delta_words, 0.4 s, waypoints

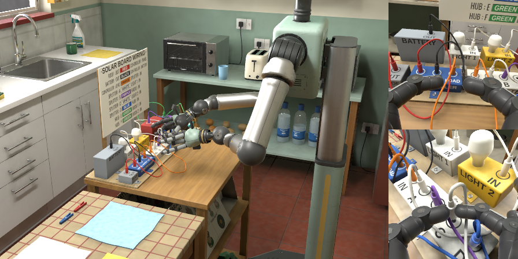R -147 863 2067, -79 44 -43, -48 -1 88, 5, tips 0 -13 131, 23 78 145, 0 9 132, -23 77 145. L -100 788 1847, -91 21 35, 36 1 93, 21, tips 0 20 129, 23 -102 129, 0 -18 130, -23 -103 129. Base. Camera 947, 0 37 93, 100 -1 0

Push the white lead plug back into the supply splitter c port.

R right 2 down 10 away 2 tipnear 1 tipleft 1 close 5t500516488i500500500m500476482r500500500 L right 0 open 1t500500500i500500500m500500500r500500500 B500500500
